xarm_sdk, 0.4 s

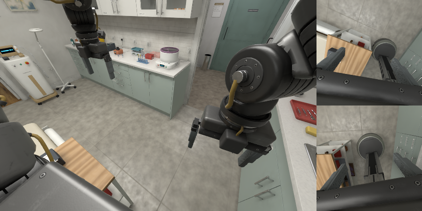R 315 -43 462, 0 0 -100, 0 -100 0, 110. L 454 444 522, 0 0 -100, 0 -100 0, 110. Base. Camera 130 33 735, 70 30 -65, 40 -92 0
right.set_servo_cartesian([315.3, -43.3, 461.7, -180.0, 0.2, 0.0])
right.set_gripper_position(850)
left.set_servo_cartesian([453.5, 443.6, 522.3, -180.0, 0.1, 0.0])
left.set_gripper_position(850)
base.move(0.0, 0.0, 0.0)

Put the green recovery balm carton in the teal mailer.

right.set_servo_cartesian([313.7, -42.8, 461.7, -180.0, 0.0, 0.0])
left.set_servo_cartesian([452.0, 443.9, 522.8, -180.0, 0.0, 0.0])
base.move(-97.4, 0.0, 0.1)
